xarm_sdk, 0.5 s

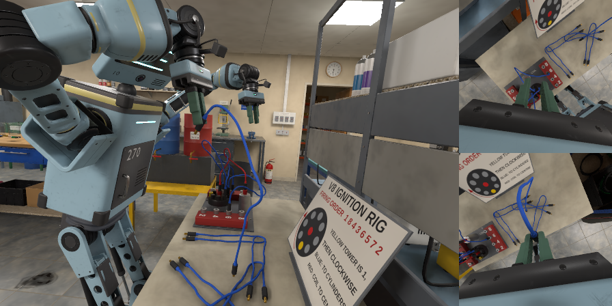R 402 -329 444, 22 -6 -97, -26 -96 0, 13. L 543 122 443, 17 -21 -96, -76 -65 0, 21. Base. Camera 512 -855 455, -7 98 -16, 100 8 5
right.set_servo_cartesian([401.9, -329.3, 443.7, -179.8, -12.9, -15.4])
right.set_gripper_position(102)
left.set_servo_cartesian([542.7, 121.7, 442.8, 179.8, -15.5, -49.7])
left.set_gripper_position(164)
base.move(0.0, 0.0, 0.0)

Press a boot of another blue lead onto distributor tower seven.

right.set_servo_cartesian([384.0, -261.9, 380.5, -179.7, -12.4, -12.2])
right.set_gripper_position(2)
left.set_servo_cartesian([542.8, 121.8, 442.9, 179.8, -15.5, -49.7])
base.move(0.0, 0.1, 0.0)
